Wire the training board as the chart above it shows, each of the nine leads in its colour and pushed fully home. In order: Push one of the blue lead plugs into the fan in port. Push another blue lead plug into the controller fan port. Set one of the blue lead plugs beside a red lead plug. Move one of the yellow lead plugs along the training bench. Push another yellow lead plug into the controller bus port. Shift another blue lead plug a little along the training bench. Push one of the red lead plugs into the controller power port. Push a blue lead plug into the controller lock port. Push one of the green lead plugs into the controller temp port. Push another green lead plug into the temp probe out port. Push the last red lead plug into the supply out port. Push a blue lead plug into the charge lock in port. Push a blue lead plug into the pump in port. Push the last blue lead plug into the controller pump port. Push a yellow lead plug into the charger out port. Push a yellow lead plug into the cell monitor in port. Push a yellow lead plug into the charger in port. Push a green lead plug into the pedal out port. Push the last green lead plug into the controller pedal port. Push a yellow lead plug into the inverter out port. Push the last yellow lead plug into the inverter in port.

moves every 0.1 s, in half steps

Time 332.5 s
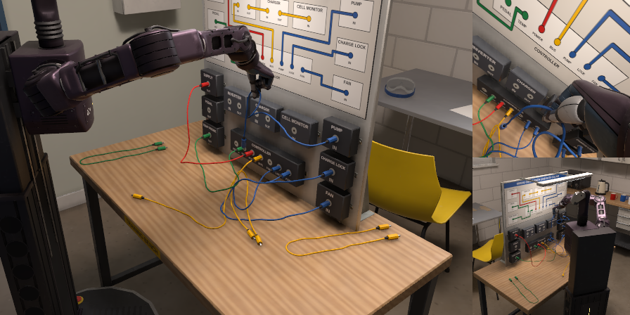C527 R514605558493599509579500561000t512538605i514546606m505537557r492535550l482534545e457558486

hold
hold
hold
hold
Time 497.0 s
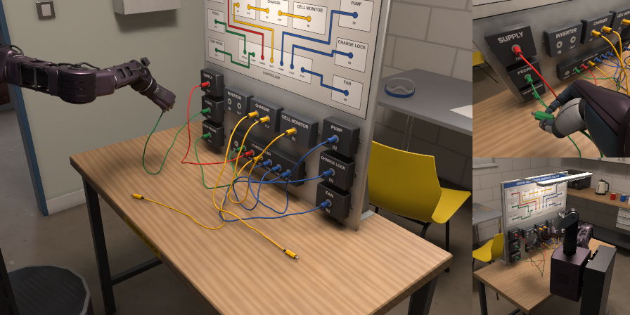C527 R441636617495573568594527478004t514527604i513548606m506538553r491536547l482535543e397589530

R529498430505556517500
R529500432507556517500
R531502432509556514500
R535504430507556510500
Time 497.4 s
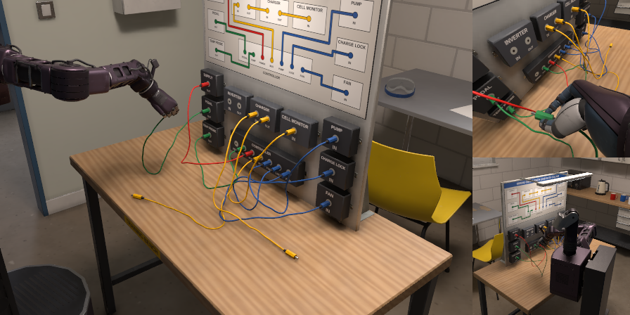C527 R448636604513570570576539447004t514527604i513548606m506538553r491536547l482535543e395586526

R541512437506552506500
R554532458497540499500
R566554482486526490500
R570570503476514482500t501513497i502488496
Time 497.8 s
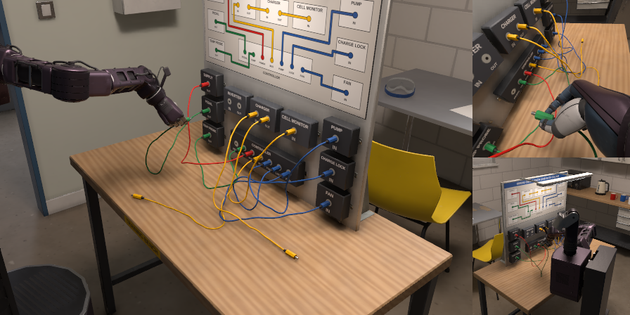C527 R459642594532571563558538428004t514527604i513548606m506538553r491536547l482535543e396588528

R572576515473504479500t501515495i502485494
R569578518470500478500t501517494i503483493
R569574520472500477500t502519493i504480491
R570572522472500477500t502521492i504478490
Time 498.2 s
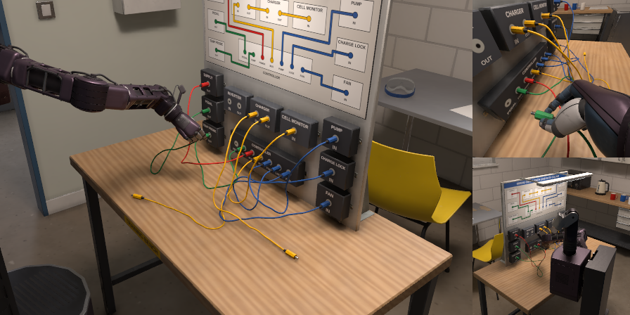C527 R473657596543576549560516421003t514528604i515548606m506538553r491536547l482535543e402600542

R569566527475500481500t502523491i503476488e517558593
R560548530483500486500
R547524529489498491500
R526510521
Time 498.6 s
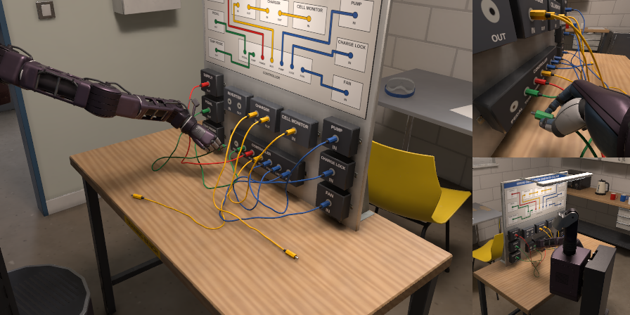C527 R486667601550577539560501420003t514528604i514548606m506538553r491536547l482535543e405610558

hold
Rt501519492i503480490
Rt501513496i502486495
Rt500510497i501489496
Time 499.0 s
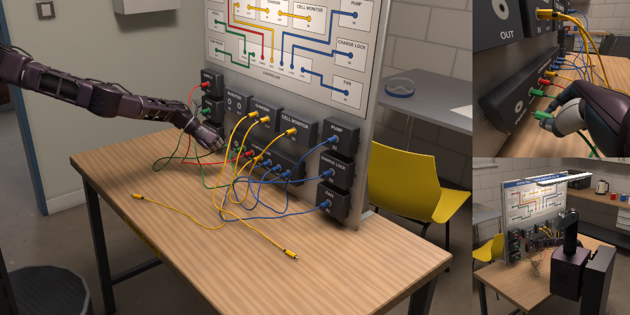C527 R487667602551577539561500421003t514527604i514548606m506538553r491536547l482535543e405610560

hold
hold
hold
R496496501
hold
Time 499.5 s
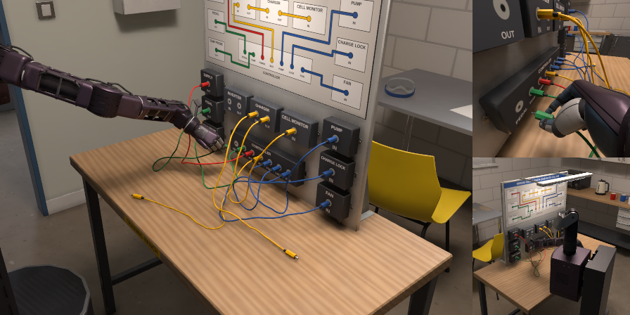C527 R487667602551577539561500421004t514527604i513548606m506538553r491536547l482535543e405611560

hold
hold
R518498511498502501500t501512496i502487495
R534498521499502503500t501513496
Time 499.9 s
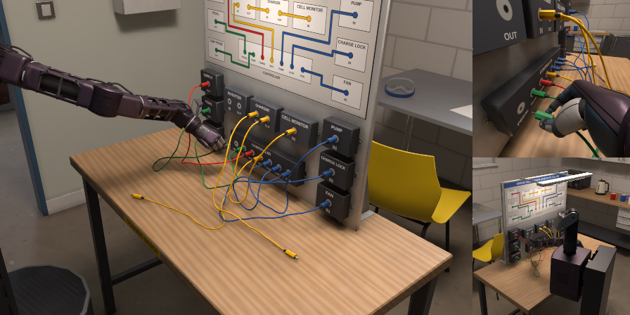C527 R490667603551577538560500420003t514527604i513548606m506538553r491536547l482535543e405611562

R532498522499502503500t501514495i503485494
R519498513t501517494i503483493
R508498506t501515495i503485494
R504498505t501513496i502487495
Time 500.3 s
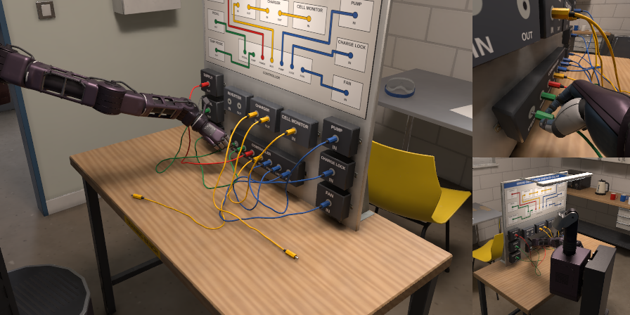C527 R494667606550578537560500420003t514527604i514548606m506538553r491536547l482535543e405612571

R502496508
R504496511t501514495i501485494
R504496513t502517494i503482493
R505498515t503519493i504480491
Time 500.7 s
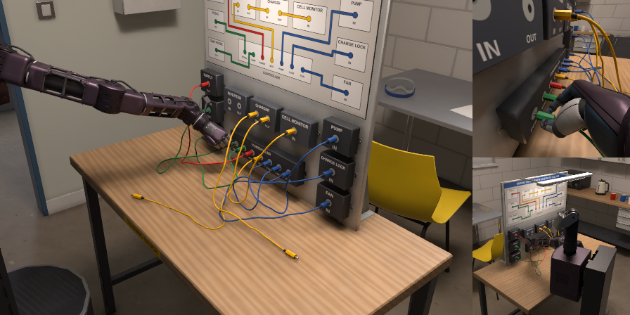C527 R494667607550578537560500420003t512528604i513549606m506538553r491536547l482535543e405613573

R505498517t505521491i505477489
R503498518t505524490i505474487
R503498518t506526488i506472485
R503500516
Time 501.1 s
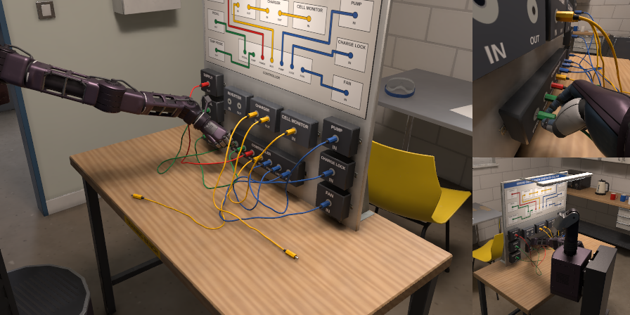C527 R495667607551578537559499419002t511529604i513549606m506538553r491536547l482535543e404613576

hold
hold
R500500506t504513495i503485494
R497500499t500499500i500499500
R497504499500500500500t500497500i500502500
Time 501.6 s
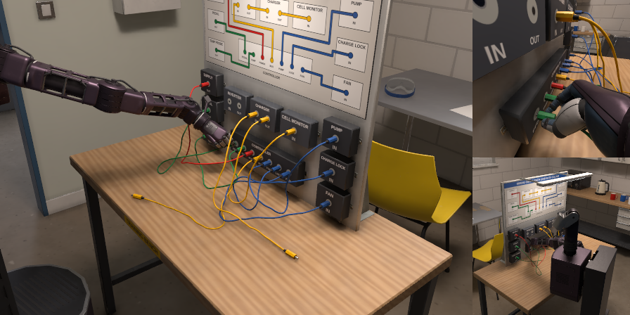C527 R495667607550578537560500420003t511528604i513550606m506538553r491536547l482535543e405613574

R496508499500502500500t500496500i499503500
R480506489500504500500t500494500i499508499m500500502r500500501l500500501
R466500477500504500500t501494501m500497504r501497503l501498502
R470496478t501498501i500504500m500500504r500499504l500499504
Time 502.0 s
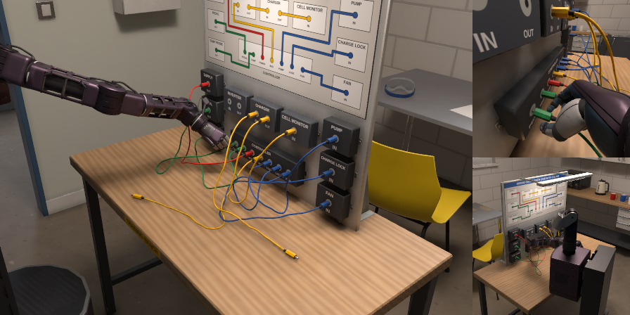C527 R492668606551578536558500419012t511522604i512557606m506537555r491535548l482534544e405613570

R484498488i501500500m500500503r500499503l500499503
Rt501501500i500499500m499502504
Rr500501503l500500501
Ri500499500m500501503r500501503l501500501
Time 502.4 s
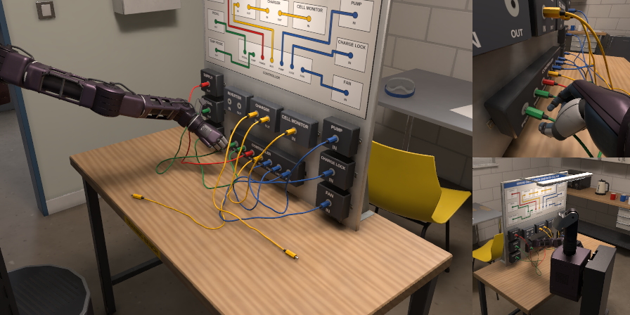C527 R490668604551578536558500418013t512522604i513558606m505537559r491534551l482533547e405612567

Rm500500502l501500501
Rr500500501l500500501
R497496499r500499501l500500501
Rm500499501l500500501
Rl500500501
R497498499r500499501
Rl501500501
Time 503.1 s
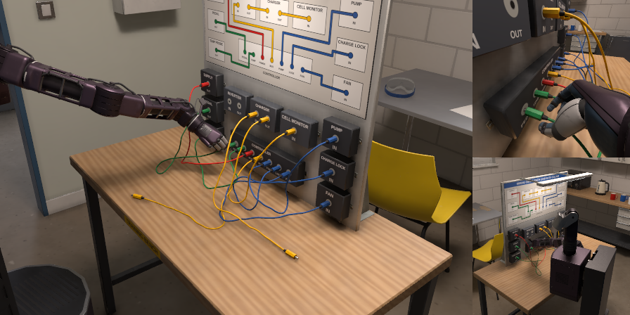C527 R490668604551578536558500418012t512522604i513557606m505536562r492534555l482533549e405612566

hold
Rt500504500i500494500
R496500501
R495502504t500504500i500493499
Rt500504500i500493499
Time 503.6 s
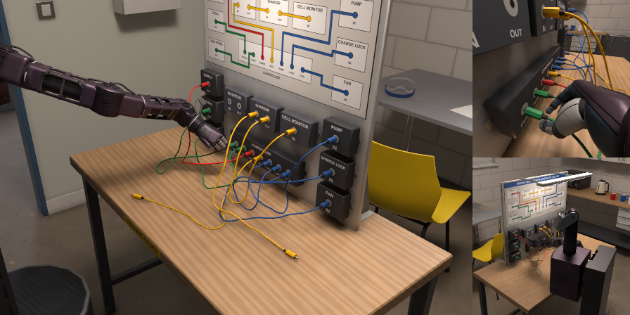C527 R490668604551578536558500418005t512526604i513551606m505536562r492533556l482533550e405612566

Rt500504500i501495500
Rt500504500i500496500
R501496502t500504500i501495500
R503494503t500501500i500499500
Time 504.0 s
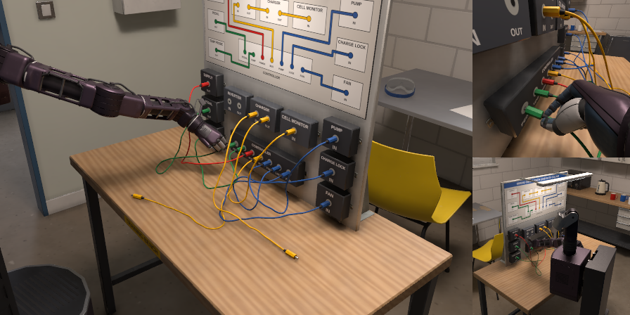C527 R490668604551578536558500418000t512529605i513546606m505536562r492533556l482533550e405612567

R506494506t501506498i501493497r500500499
R507496510t502515495i503484494m500500497r500500497l500500498
R507496515t503521492i504480491
R508496520502500499500
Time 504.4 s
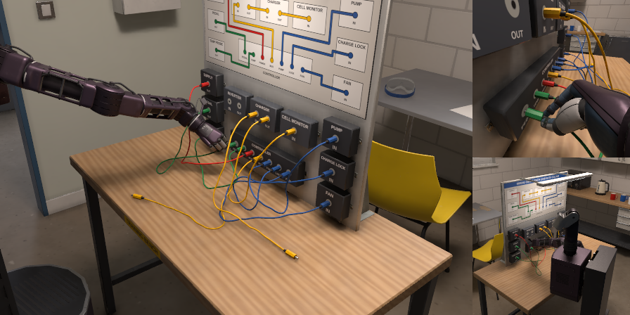C527 R491667604551578535557500418000t512529605i516543606m505537560r492533553l482533548e405613569

R509498522t503521492i502481491m500500497r500500498l501500498
Rr500500498
Rm500500497r500500498l500500498
hold
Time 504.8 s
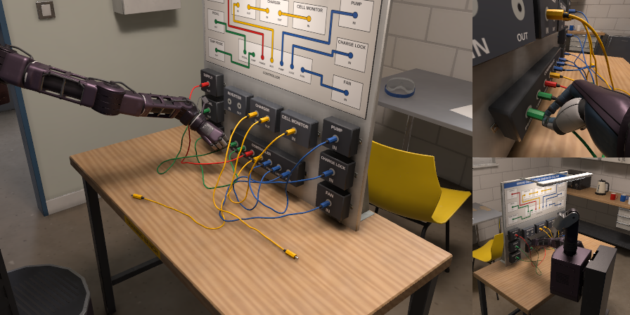C527 R492667605551578535557500418000t511531604i514545606m505537556r492533551l482533546e405613571

Rm500500498r500500498l500500498
Ri504479491m500500498
R500500508t503512496i502487495m500500501r500501500l501500500
R499500503t502498499i500501498m500500505r500500503l500500503
R500500500t502489500i499513500
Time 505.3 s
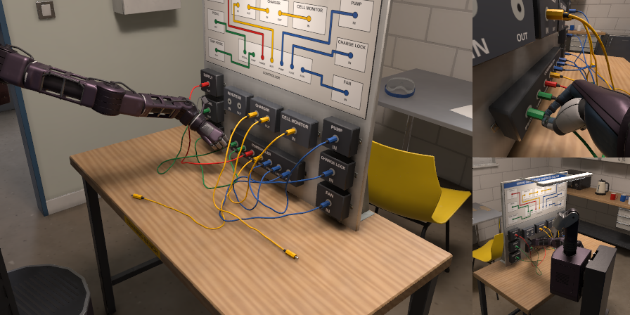C527 R492667605551578536557500418000t511530604i513547606m505536558r492533552l482533546e405613570

R495498497t502488500i499513499r500499503l500500504
R481492485502500499500t501488501i499513499m500500502r500500502l500500503e503484461
R461484468505500503500t500496500i500504499m500500502
R443476453513500508500r500501501
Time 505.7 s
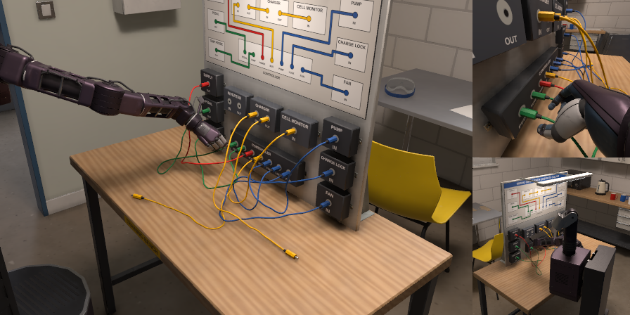C527 R488666602550578538557503418017t513519604i513560605m505536561r492533554l482533550e405610563

R430472444521500514500t500501500i500498501m500500502
R425468440527500519500r500501501
R422468438532498522500
R422468438532498523500
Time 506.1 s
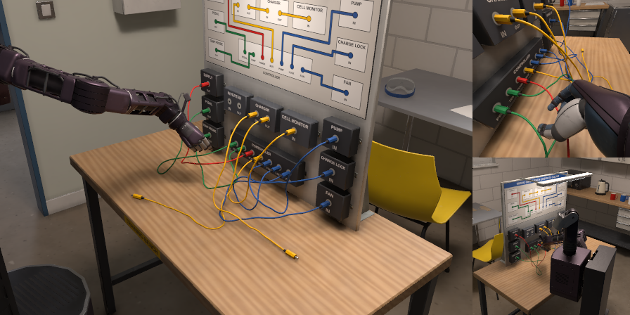C527 R475661592543576550556521420015t513520604i513559606m505536562r492534555l482533550e402600540

R423468440532500523500
R431472446530500522500
R443476457524500518500
R464486473516498512500
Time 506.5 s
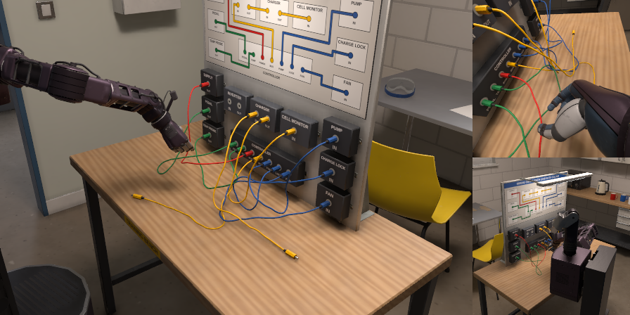C527 R461655581532569565551545427015t513520604i513559606m505536562r492534555l482533550e394587525

R484494490
hold
hold
hold
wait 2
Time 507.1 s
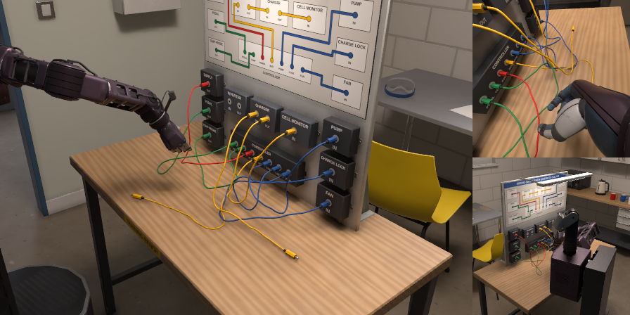C527 R460655580531568566551547428015t513520604i513559606m505536562r492534555l482533550e393585523

R499500503
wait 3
B500498500
B498493499
B496486499
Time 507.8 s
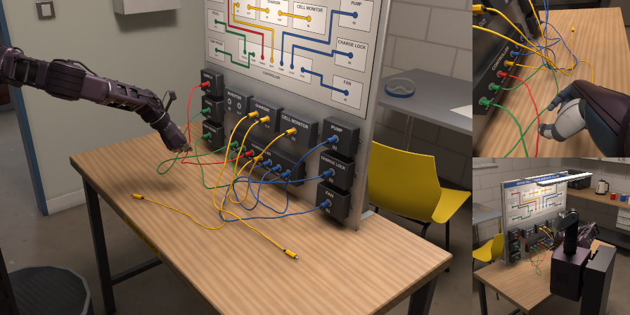C527 R461654579531568566551547428015t513520604i513559606m505536562r492534555l482533550e394585522

B495477498
B493469498
B491463497
B489458497
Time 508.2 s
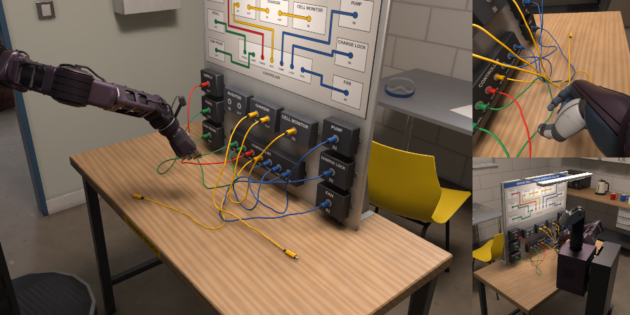C527 R470655566531568566550547428015t513520604i513559606m505536562r492534555l482533550e401585512

B488452496
B488448496
B487445496
B486443496
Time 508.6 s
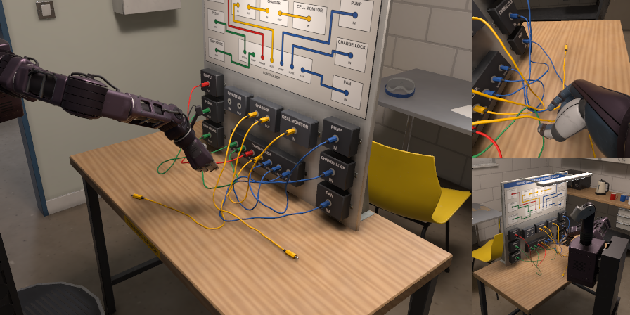C527 R484655546532568566549547427015t513520604i513559606m505536562r492534555l482533550e414585493

B486442495
B486442495
B486443496
B487446496
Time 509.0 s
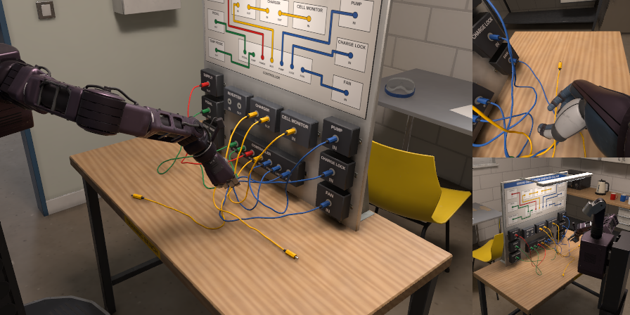C527 R500655523533568565549547426015t513520604i513559606m505536562r492534555l482533550e429585471

B487448496
B488453496
B490459497
B492464497
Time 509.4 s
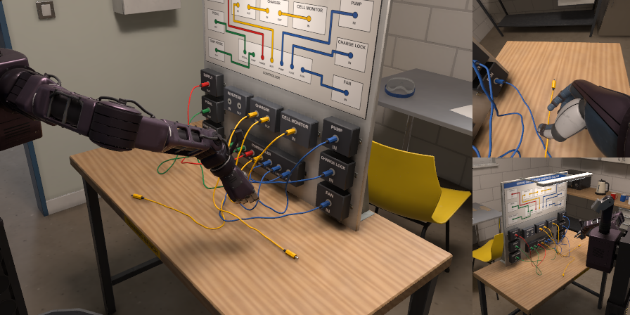C527 R511655505533568565548547426015t513520604i513559606m505536562r492534555l482533550e441585453

B493471498
B495479499
B497486499
hold
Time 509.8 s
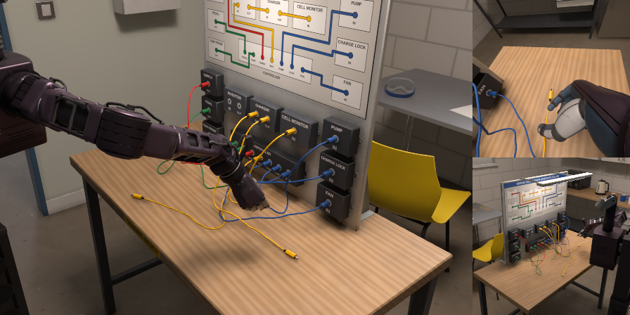C527 R516655497534568565547547426015t513520604i513559606m505536562r492534555l482533550e447585445

hold
hold
hold
hold
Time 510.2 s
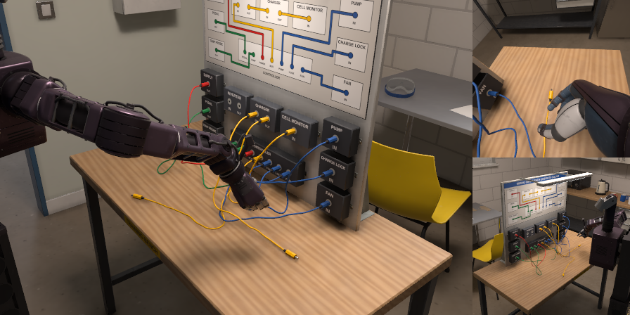C527 R516654498534568565547547426015t513520604i513559606m505536562r492534555l482533550e447585444

R503500497495486506500
R505500496488470510500
R509500495483456514500
R511502495479448515500
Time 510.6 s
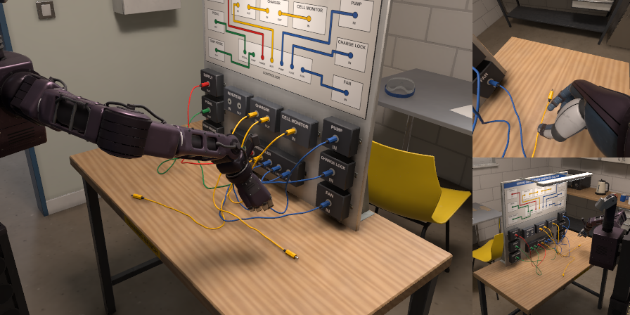C527 R517655497519574565557545431015t513520604i513559606m505536562r492534555l482533550e447585445

R511502495476444516500
R511502496473442515500
R510502497473442513500
R510502497472444511500
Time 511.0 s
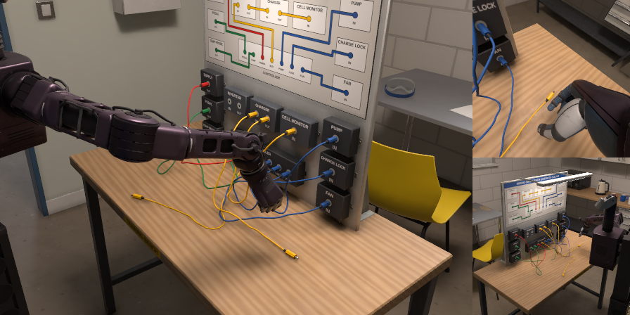C527 R519656495485585550577542452015t513520604i513559606m505536562r492534555l482533550e451589449

R510502497469444510500
R508504498469444508500
R508504498468442506500
R508504498468442504500
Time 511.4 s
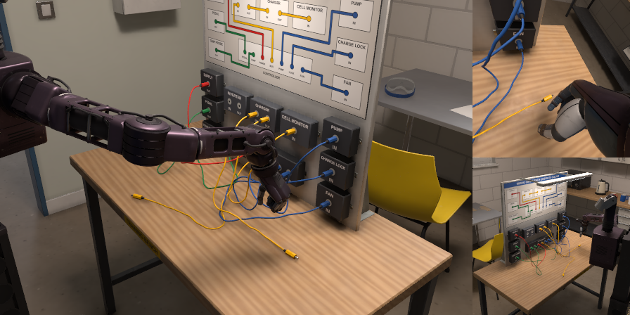C527 R520657493466592521589538476015t513520604i513559606m505536562r492534555l482533550e455595456

R506504498468444499500
R504504499468444497500
R503504497467444496500
R503504497469444493500
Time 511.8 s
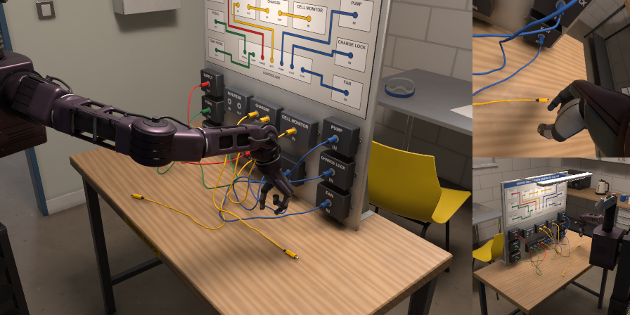C527 R522658492466593487594535504015t513520604i513559606m505536562r492534555l482533550e457597461

R503506497470444491500
R501506496469444487500
R499506496468446485500
R499506496470446484500
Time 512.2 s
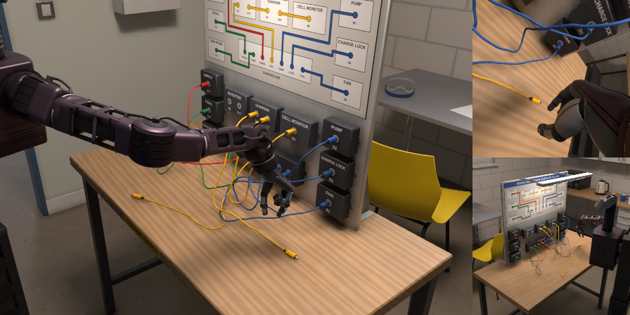C527 R523660490484589458590530532015t513520604i513559606m505536562r492534555l482533550e457598461

R500506494473446481500
R500506494474444479500
R500510494476446476500
R503520497480450475500
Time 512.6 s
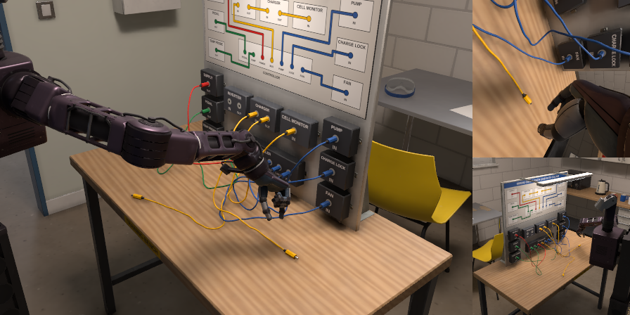C527 R525661488516581443577526559015t513520604i513559606m505536562r492534555l482533550e455596456

R516548503491460471500
R529574512503472470500
R530580516511484476500
R524566516512494484500e509538529
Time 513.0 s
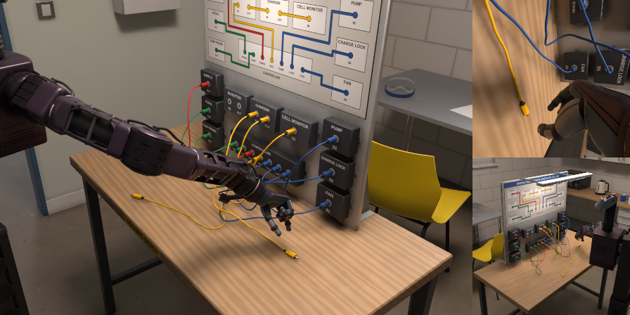C527 R530674490540576449569512572015t513520604i513558606m505536562r492534555l482533550e454601457

R512538511508498491500
R504512507505500494500
hold
hold
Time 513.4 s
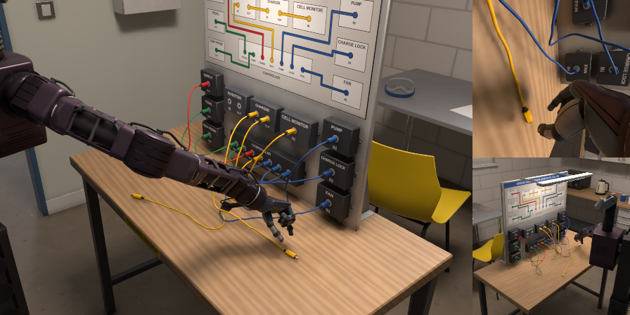C527 R532678491542576451569508572015t513520604i513558606m505536562r492534555l482533550e455604459

hold
R505514496503502497500
R510530491506506494500
R514544485508506491500
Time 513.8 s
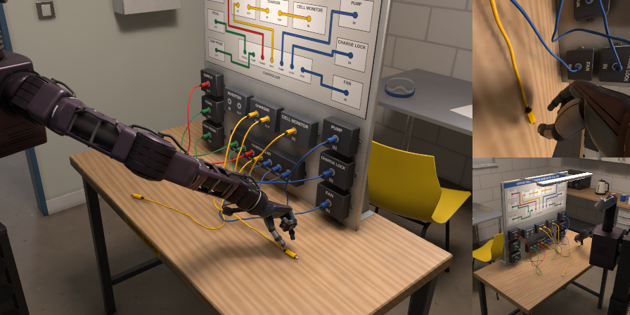C527 R533681490543577452571504571015t513520604i513558606m505536562r492534555l482533550e455606461

R514548485508506491500
R511544488
R504534492
R501516497
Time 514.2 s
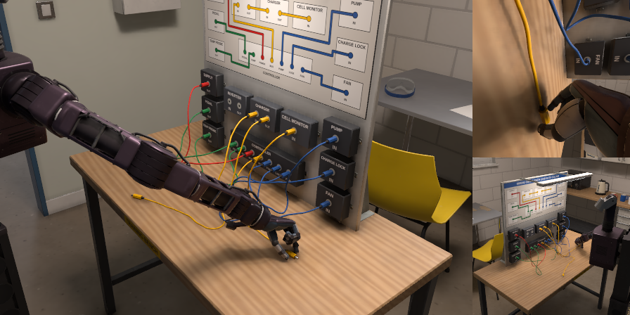C527 R535690488544577454572500569015t513520604i513558606m505536562r492534555l482533550e455612464

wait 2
R498498501
hold
Rt500505500i500493500
hold
